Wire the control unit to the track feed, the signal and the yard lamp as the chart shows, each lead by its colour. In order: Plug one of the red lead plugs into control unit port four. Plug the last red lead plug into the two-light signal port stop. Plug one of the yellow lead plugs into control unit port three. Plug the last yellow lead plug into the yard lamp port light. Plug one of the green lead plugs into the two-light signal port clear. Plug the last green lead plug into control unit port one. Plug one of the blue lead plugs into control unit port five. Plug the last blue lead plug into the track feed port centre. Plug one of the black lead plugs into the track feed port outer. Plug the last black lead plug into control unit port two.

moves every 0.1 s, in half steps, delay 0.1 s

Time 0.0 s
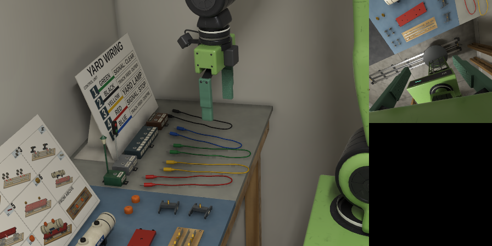C526 R510636547500600500542500591104e576484515

hold
B500501497
B500505488
B500510477
B499515465
B499520454
B498525445
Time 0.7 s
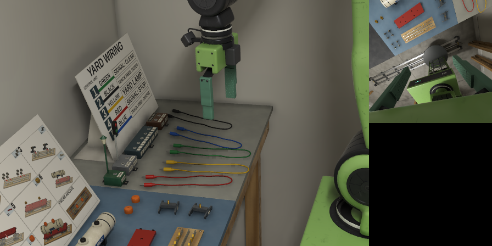C526 R511637549500600500548500588104e575484513

B496528437
B495531431
B493533426
B490534422
B488534421
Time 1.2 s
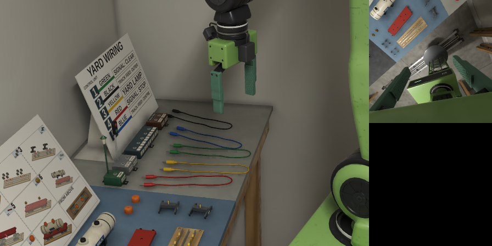C526 R520637553500600499567500574104e574484503

B487533422
B486531424
B484528428
B484525434
B485521442
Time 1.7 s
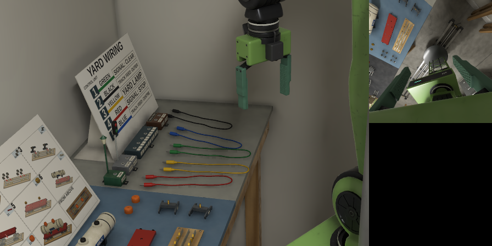C526 R537637553500600499586500552104e574484490

B487517451
B489513461
B492509471
B495505483
hold
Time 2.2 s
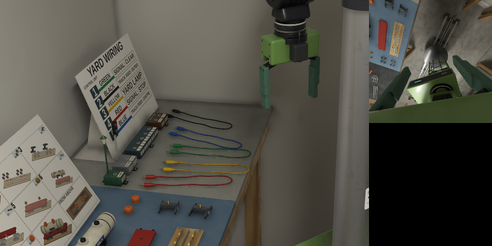C526 R549636550500600500593500536104e575484482

hold
hold
hold
hold
R494506508502490500497
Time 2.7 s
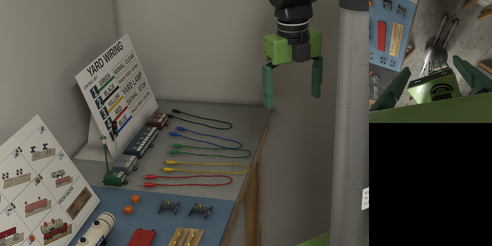C526 R550636550500600500594500535104e575484481

R481516517502474498483
R461534541506444496500
R440552562510416496479
R426564576512400496500
R422568580512394494477
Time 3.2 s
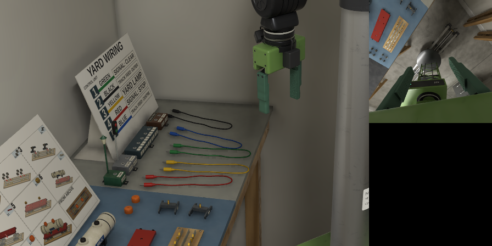C526 R542643558502600504573496568080e568485495

R420568580514394494500
R418568582514396496476
R420566578516400496500
R422564578518402497479
R420564578520404499500
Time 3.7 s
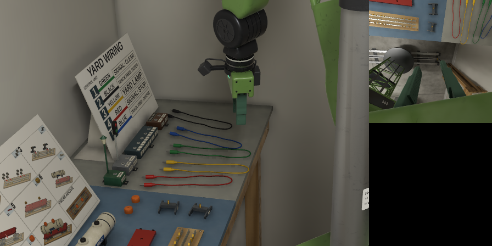C526 R521662580497599516485484598041e548495525

R422564578520408499492
R440550560516430500500
R463528539512456500500
R477514525510470500500
R477516523510474500500
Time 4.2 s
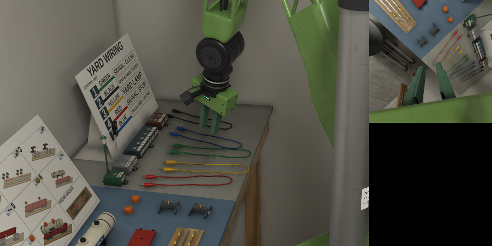C526 R504676596484596523426473562026e534507546

R475520525510474500500
R477518523510474500500
R475518523508472500500
R461530539514458500500
R444546554524440501500
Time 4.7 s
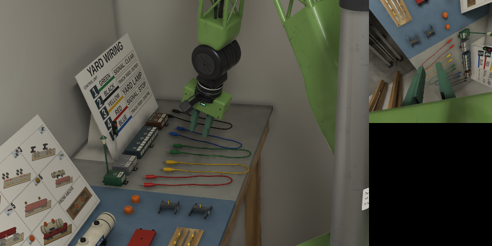C526 R497681602478594526413469539026e530512553

R432558566530428503500
R426558570534424503500
R426558572538422503500
R422562574544422505500
R422564576548424505500
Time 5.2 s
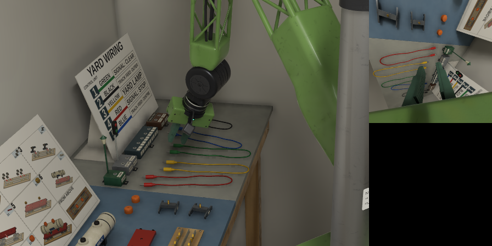C526 R479695619458586531410467470026e521529573

R422560574550428505500
R428554566548436505500
R453538545534456505500
R475520525520476505500
hold
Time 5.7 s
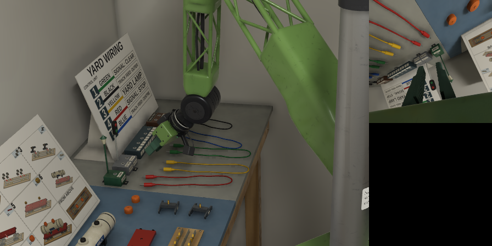C526 R461710636437572530447489416026e514552593

R498502502
R500500500500500500500
R500500500
R500502500500498500500
R502508498500494498500
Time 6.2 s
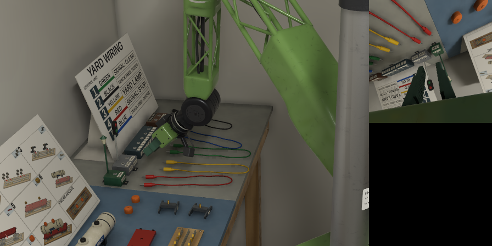C526 R460711638435570530451491413026e514554594

R504520494500488494500
R508542488498472486500
R512562484499458478500
R517570482501452474500
R517566482503454476500
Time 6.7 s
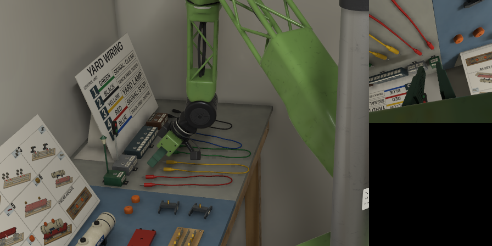C526 R462721635438577514472496404026e514559599

R512546488505466482500
R508526492502480490500
R502508496
hold
hold
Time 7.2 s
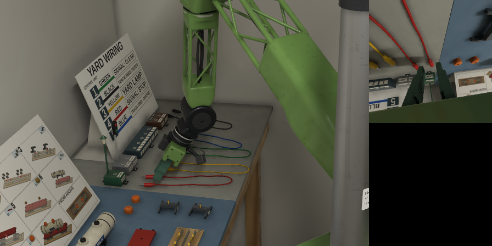C526 R464730632445584503494500400026e513565603

R498502500500500500497
R490510500
R482520501500500498496
R472530501
R470534501
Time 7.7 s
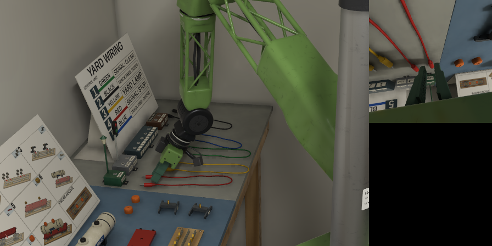C526 R461733633446584503494500400019e511567603

R478524501
R490512502
hold
R498502500
hold
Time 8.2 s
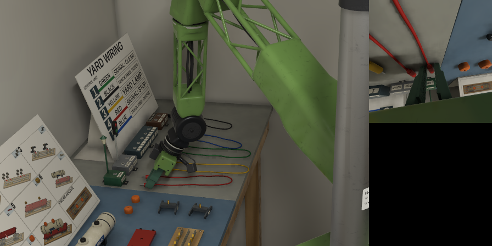C526 R457737633446584503494500400019e506572604

R500500500500500500481
hold
hold
hold
hold
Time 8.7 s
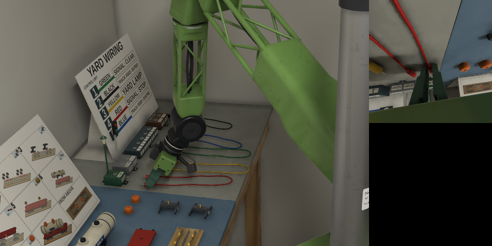C526 R457737633446584503494500400011e506572604

hold
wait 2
R500494500
R500484502500502500500
R500466506496508502500
R498454514490518504500
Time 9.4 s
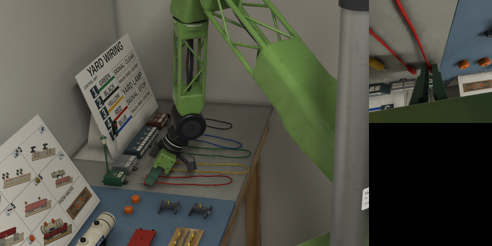C526 R457735633446584504492500400010e507571603

R497456532478536507500
R497466548470554511500
R496474558464564515500
R494472558461566517500
R494472560459566517500
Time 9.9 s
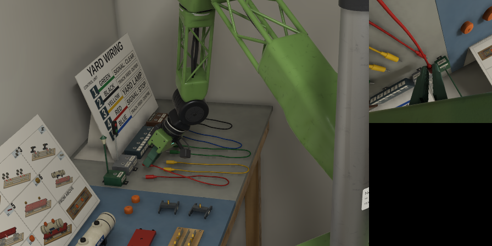C526 R456725644441580507453473416010e512566603

R496474560458564517500
R496474560455562519500
R494474560455562519500
R494474560455562521500
R496476560455560521500
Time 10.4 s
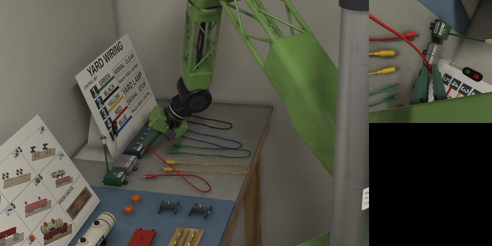C526 R455718660434574513426439473010e517566606

R496482560453558521500
R494490558451556523500
R494498558449556523500
R498504560449556523500
R496506560449554523500
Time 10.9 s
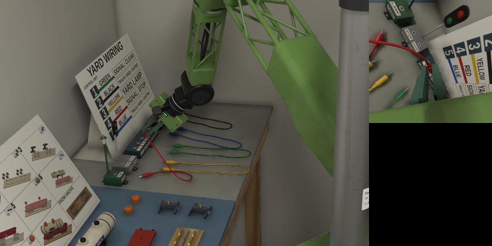C526 R454715676428567518443429541010e521571610

R496508558447552522500
R496508558447550524500
R496508558447550524500
R496508560445548524500
R496508558445548526500
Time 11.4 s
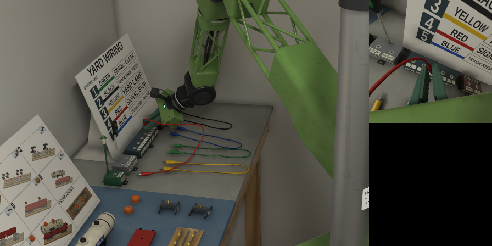C526 R453717692424561521488455589010e524581617

R494510558447546526500
R494512554451540523500
R493518540463530517500
R493522526478518511500
R494520512490508506500
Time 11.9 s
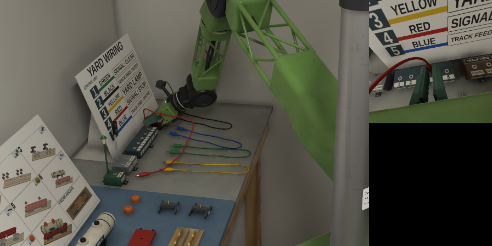C526 R451721705420555524526497596010e525593623

R496512504
hold
hold
hold
R502504500
R502508502498500502500
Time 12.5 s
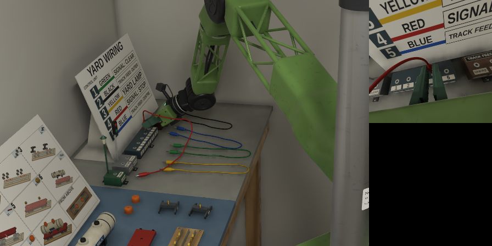C526 R451723706420554524528500596010e525596624

R502512502
R500510500
R500508500
hold
R500502500
